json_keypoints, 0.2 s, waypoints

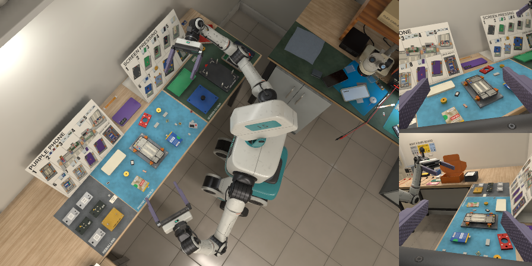R 500 -188 1075, -1 98 -21, 95 -5 -29, 128. L 381 364 1028, 72 -65 -24, -65 -75 5, 128. Base. Camera 274 526 2499, 3 -31 -95, -94 -32 8
{"right": {"points": [501.5, -305.0, 1101.0, 429.8, -183.8, 1097.1, 571.1, -191.9, 1053.9]}, "left": {"points": [293.8, 441.1, 1057.4, 332.3, 307.8, 1032.3, 429.2, 419.3, 1024.7]}, "base": [0.0, 0.0, 0.000]}

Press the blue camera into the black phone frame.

{"right": {"points": [495.6, -329.5, 1099.2, 450.4, -206.5, 1086.9, 552.1, -219.9, 1053.1]}, "left": {"points": [293.8, 440.9, 1057.4, 332.2, 307.6, 1032.3, 429.2, 419.2, 1024.7]}, "base": [0.0, 0.1, 0.000]}
